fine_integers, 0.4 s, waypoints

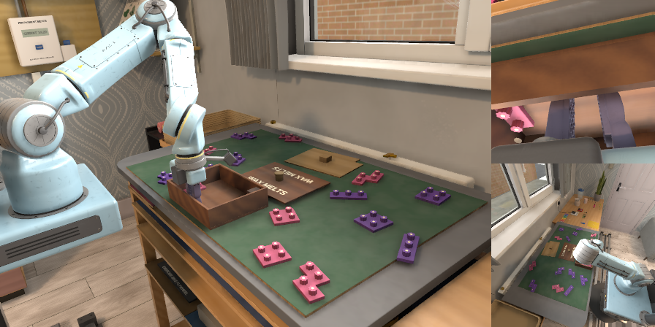R 342 -169 31, 1 0 -100, -2 100 0, 17. Base. Camera 17 -918 431, 49 79 -37, 83 -55 -8
34216,-16899,3144,-296,31356,23,1704,0,0,0

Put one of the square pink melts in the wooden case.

34266,-17736,9198,-577,31344,19,1704,-1,-18,0
